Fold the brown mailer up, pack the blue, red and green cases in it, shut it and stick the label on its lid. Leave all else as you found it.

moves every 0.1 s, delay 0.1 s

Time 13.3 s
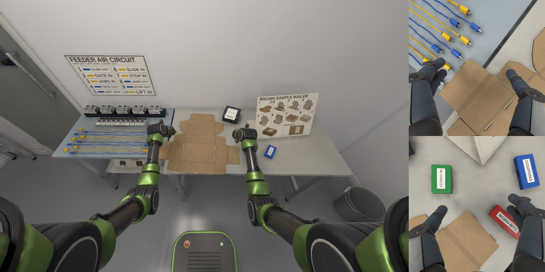C552 R564700394542586529574485435110t500436645i512563647m488563647e555654280 L434700403465587535584513552110t500564646i512437646m488437646e443650288 E500552

R500508499
hold
hold
hold
R486506497500501502500 L490507497500498499500
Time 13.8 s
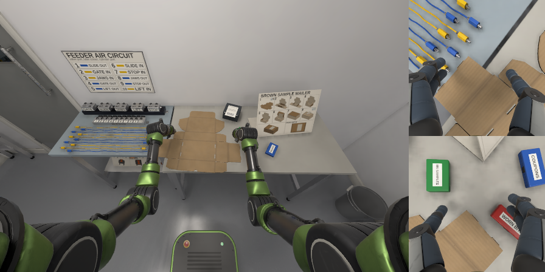C552 R564698394542586529574485435110t500436645i512563647m488563647e555653280 L434698403465587535584513552110t500564646i512437646m488437646e443649288 E500552

R474511496500502504500 L481512495500496498500
R474510496 L481511495
R483506497 L488506497
L496502498500499500500
hold
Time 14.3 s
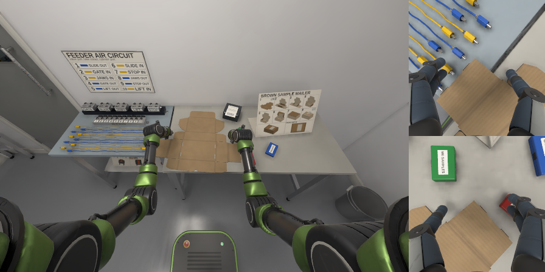C552 R557701393540587528574488433110t500436645i512563647m488563647e554653279 L429702402465588533583512555110t500564646i512437646m488437646e441649287 E500552

hold
L500499499
hold
hold
hold
